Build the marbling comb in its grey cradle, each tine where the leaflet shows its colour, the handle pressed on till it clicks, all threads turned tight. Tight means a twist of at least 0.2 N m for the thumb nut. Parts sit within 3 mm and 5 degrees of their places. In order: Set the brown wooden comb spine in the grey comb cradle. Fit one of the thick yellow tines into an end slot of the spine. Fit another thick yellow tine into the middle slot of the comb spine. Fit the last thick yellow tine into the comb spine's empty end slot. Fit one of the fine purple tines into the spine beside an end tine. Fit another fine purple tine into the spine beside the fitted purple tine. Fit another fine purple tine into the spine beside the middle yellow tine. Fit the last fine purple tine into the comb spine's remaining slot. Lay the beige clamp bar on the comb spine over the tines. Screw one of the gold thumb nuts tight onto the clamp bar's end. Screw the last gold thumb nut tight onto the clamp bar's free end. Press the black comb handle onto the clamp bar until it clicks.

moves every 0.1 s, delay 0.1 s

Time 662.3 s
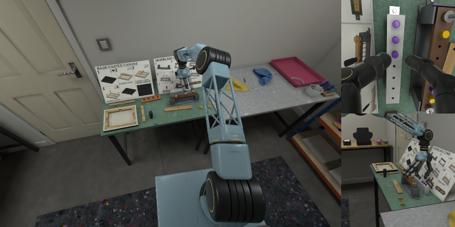C553 R531712487519598495522491403021t500477676i530624657m500521678r470624657e544595390

hold
R500501500
R500503500
R500506500
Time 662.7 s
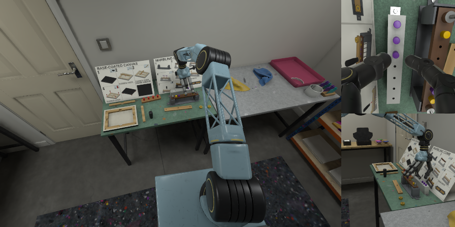C553 R531712487519598495522491403021t500477676i530624657m500521678r470624657e544594390

R500510500
R500512501
R500512500
R500511500
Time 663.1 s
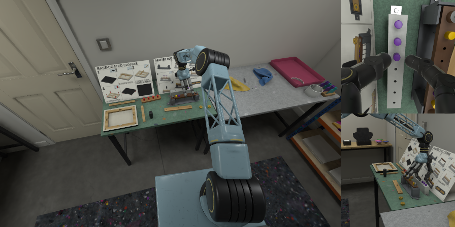C553 R531716487519598495522491403021t500477676i530624657m500521678r470624657e544597391

R500509500
R501507500
hold
R500502499
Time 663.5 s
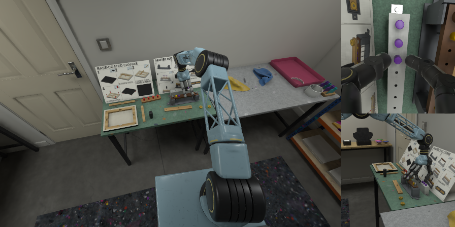C553 R531719488519598495522491403021t500477676i530624657m500521678r470624657e544599391

Rt500501500m500498500
Rt500504500m500495500
hold
Rt500504500m500495500
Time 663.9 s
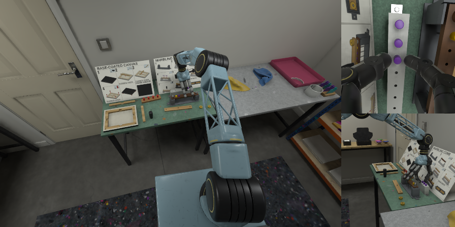C553 R531719487519598496522491403016t500478676i530624657m500518678r470624657e544599391

Rt500505500m500495500
Rt500505500m500499500
Rt500506500
Rt500507499m500500499
Rt500507499
Rt500508499
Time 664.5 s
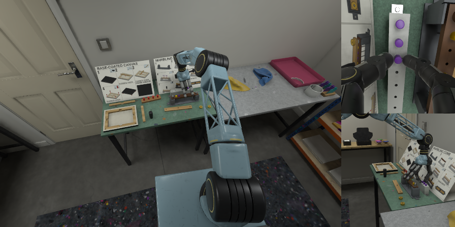C553 R531718488519598496522492403011t500482677i530624657m500517678r470624657e544599391

R501503499t500507499
Rt500502499m500498499
Rt500503498i500498501m500493497r500497502
Rt500504498i500494505m500490497r500493506
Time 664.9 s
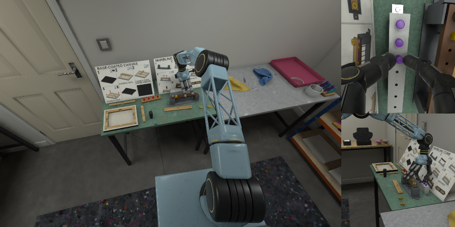C553 R531718488519598496522492403009t500485676i530624658m500517678r470624658e544598391

Ri500492506m500491497r500492506
Ri500492506r500492506
Ri500492506m500492497r500492506
Ri500492505r500492505
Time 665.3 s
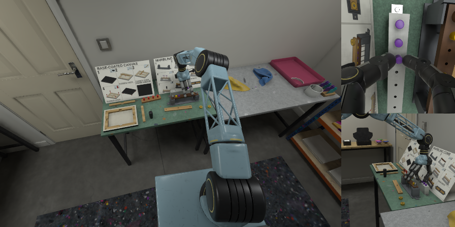C553 R531718488519598496522492403009t500484676i530614666m500517678r470613666e544599391

Ri500492505r500492505
Ri500492505r500492505
R501500499i500493504r500494504
R501496499i500493504r500494504
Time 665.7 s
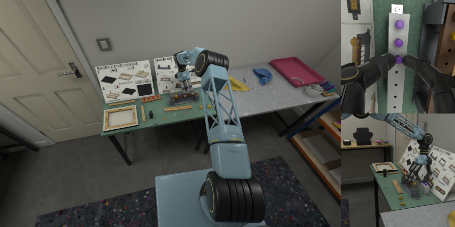C553 R531718487519598496522492403008t500484676i530605671m500516678r470605671e544598391

R500487500
R500477500
R499469499m500495498
R498468497t500503499i500503499m500496499r500502499
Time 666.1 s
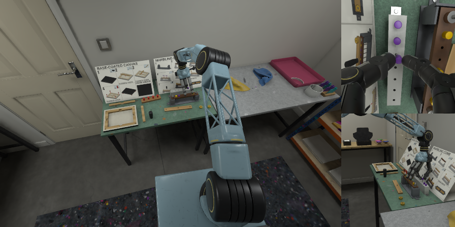C553 R531707487519598496522492403008t500484676i530601673m500516678r470601673e544592389

R494472490i500506497r500505497
R490479480499499500500i500506496r500507496
R485486470i500505497r500506496
R482493463
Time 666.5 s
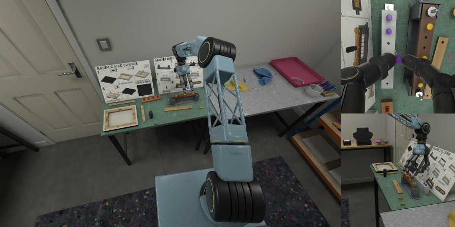C553 R526699478519598496523491403009t500484676i530608669m500517678r470608669e544579385

R484498462
R489500466t500504498m500495498
R495501475i500499501m500494498r500499501
R500502484t500505498i500497502m500493497r500497502
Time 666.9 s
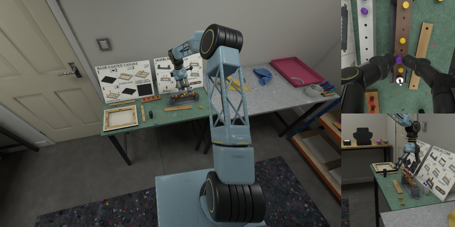C553 R522699466519598496523491403008t500484676i530609669m500516678r470609669e544567379

R501502493t500504499i500496502m500494498r500496502
Rt500503499i500498501m500495498r500499501
Ri500502499r500502499
Ri500504498r500503498
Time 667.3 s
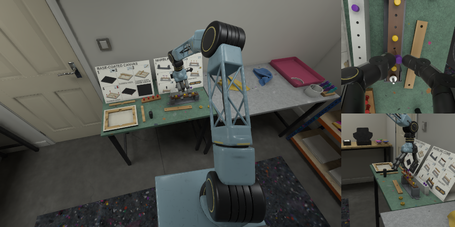C553 R522699464519598495523491403009t500484676i530606670m500516678r470607670e544566379

Ri500503498r500503498
R501502501499500499500
R501503502
R501505503499500499500
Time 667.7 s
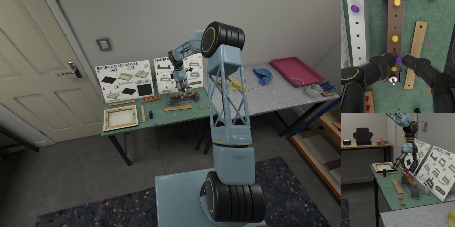C553 R523700464520598494523490403009t500484676i530609669m500516678r470610668e544567379

R501506502499500500500
R500507501499500500500
R500508500
R500511500
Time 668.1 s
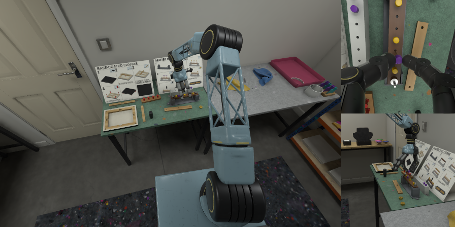C553 R523702465520598493523488403009t500484676i530609668m500516678r470610668e543570381

R500515500
R501519500
R501521499
R501521499
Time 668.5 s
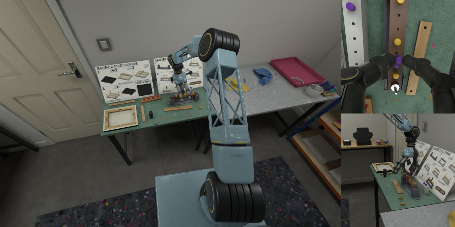C553 R523709465520598493522488403009t500484676i530609668m500516678r470610668e543574383

R500518500
R500512500
R500508500
hold
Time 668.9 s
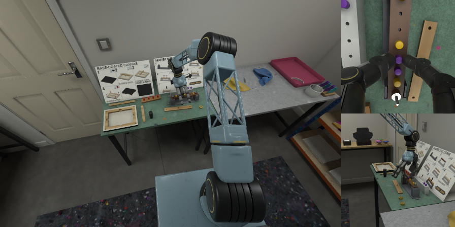C553 R523715465520598493523489403008t500485676i530609668m500517678r470610668e542578384

hold
Rt500502500i500501500m500496499
Rt500501500i500501500m500499500
Rt500499500i500499500m500501500
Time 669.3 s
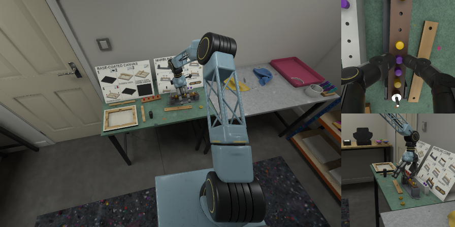C553 R523715465520598493523489403009t500485676i530611668m500517678r470610668e542578384

hold
Rt500498500i500499500
Rm500500499
Rt500495500m500503499
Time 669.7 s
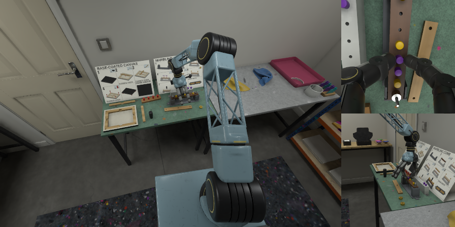C553 R523715465520598493523489403011t500484675i530609668m500519678r470610668e543578384

Rt500493501m500504500
Rt500493500m500504500
Rt500494500m500501500
R500500500t500496500m500499500
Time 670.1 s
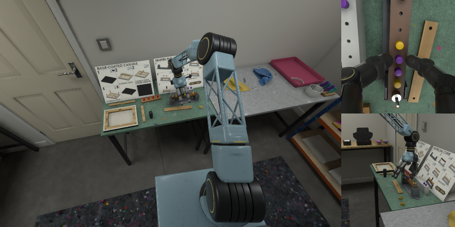C553 R523715465520598493523489403021t500477675i530609668m500522678r470610668e543578384

R501495500t500499500i500503498m500498500r500503498
R502489502i500509494r500509494
R506486509i500511492r500511492
R511488518i500511492r500510492
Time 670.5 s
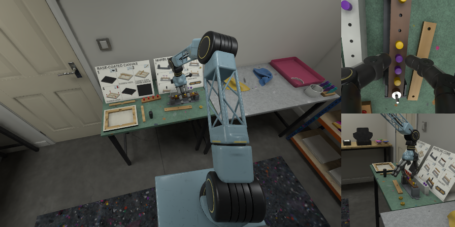C553 R524711466520598493523489403020t500477676i530616664m500521678r470617663e543576384

R518493529501501500500i500507494r500507494
R523498537i500504496
R524502539501500501500i500501499
R523507536501500501500i500505496
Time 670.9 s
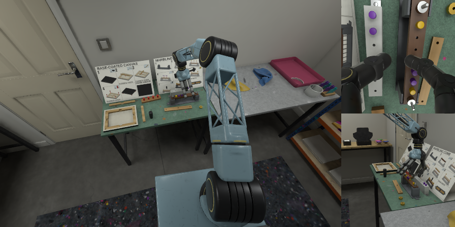C553 R532709480520598493522489403020t500477676i530620661m500521678r470624658e547586387

R518509527502500500500i500505496r500501499
R511509518
R504506509e505510502
R501502503501500500500e504502501
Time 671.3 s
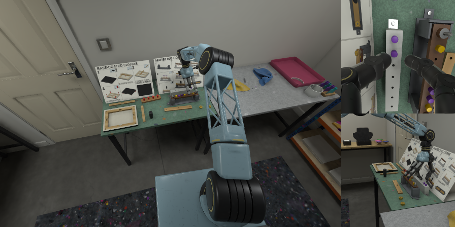C553 R538712489519598495522490403020t500477676i530623658m500521678r470625657e548596390

hold
Ri500502498
hold
hold
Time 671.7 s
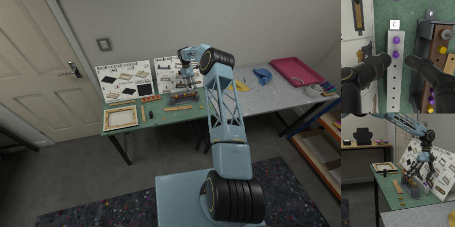C553 R538711489519598495522491403020t500477676i530623658m500521678r470625657e549596390

R500505500
R500509500
R500512500
R500512500
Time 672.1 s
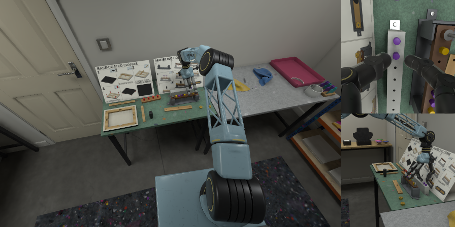C553 R538714489519598495522491403020t500477676i530623659m500521678r470625657e548598391

R500512500
R500511500
R500508500
R500505500
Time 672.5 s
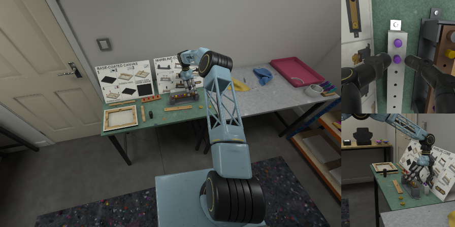C553 R538719489519598495522491403020t500477676i530623659m500521678r470625657e548600391

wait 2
Rt500501500i500502498
Rt500504500m500496500
hold
Rt500504500m500496500
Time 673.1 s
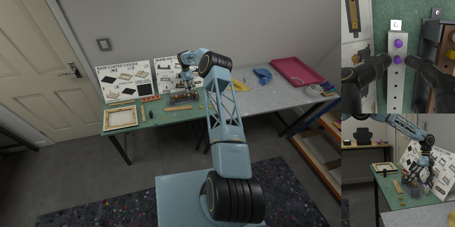C553 R538719489519598495522491403017t500478676i530622659m500519678r470625657e548601391

Rt500505500m500496500
Rm500496500
Rt500505500m500501500
Rt500506500
Rt500506499
Rt500507499
Rt500508499
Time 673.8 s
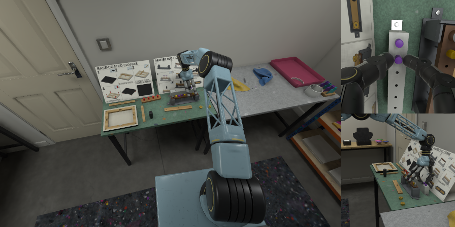C553 R538718489519598496522491403012t500483677i530622659m500518678r470625657e548600391

hold
Rt500501500m500499500
Rt500503498i500501499m500494498r500498502
Rt500505497i500497503m500491497r500493506
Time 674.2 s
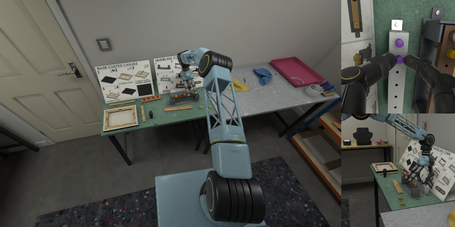C553 R538718489519598496522492403009t500485676i530622660m500518678r470624657e548600391

Ri500494505
Ri500493506r500492506
Ri500493505m500493498r500492506
Ri500495504r500492506
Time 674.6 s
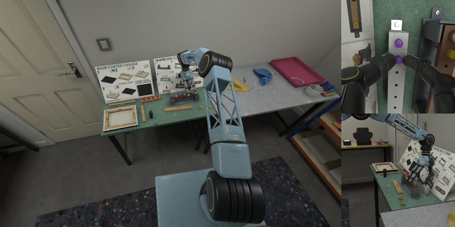C553 R538718489519598496522491403009t500485676i530612668m500517678r470614665e548600391

Ri500497502r500492505
R501500499r500492505
R501496499r500492505
R500488499r500492504
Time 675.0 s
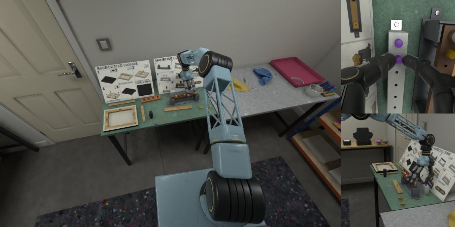C553 R538718489519598495522491403008t500485676i530608670m500517678r470606671e548600391

R500479499
R500472499
R500469498
R497472491
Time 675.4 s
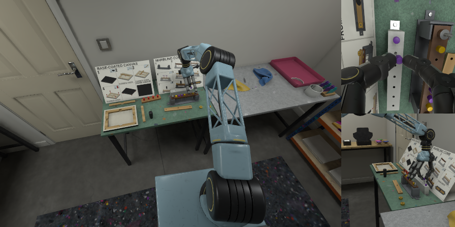C553 R538707488519598495522491403008t500485676i530607671m500517678r470600673e549592389

R495477483
R493485471
R491491463
R492496463
